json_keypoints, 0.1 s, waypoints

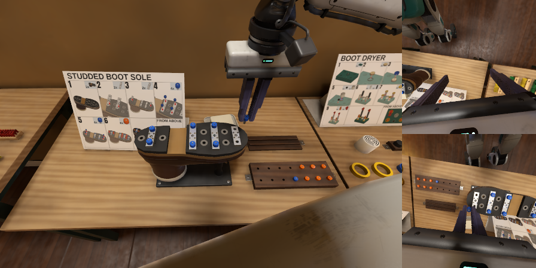R 383 -219 1010, 0 -1 -100, 29 96 -1, 13. L 366 381 1088, 0 0 -100, 0 100 0, 128. Base. Head -18 52. Camera 142 -23 1305, 59 -19 -79, -31 -95 0
{"right": {"points": [383.2, -217.6, 1130.3, 378.0, -235.0, 1010.5, 387.6, -203.0, 1010.1]}, "left": {"points": [365.7, 380.8, 1207.8, 365.6, 455.0, 1088.0, 365.8, 307.0, 1087.7]}, "base": [0.0, 0.0, 0.000], "head": [-0.315, 0.907]}

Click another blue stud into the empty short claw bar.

{"right": {"points": [391.2, -200.7, 1116.3, 388.0, -210.3, 996.3, 393.9, -190.8, 996.3]}, "left": {"points": [365.3, 380.6, 1208.1, 365.3, 454.7, 1088.2, 365.4, 306.7, 1088.1]}, "base": [0.0, 0.0, -0.001], "head": [-0.300, 0.899]}
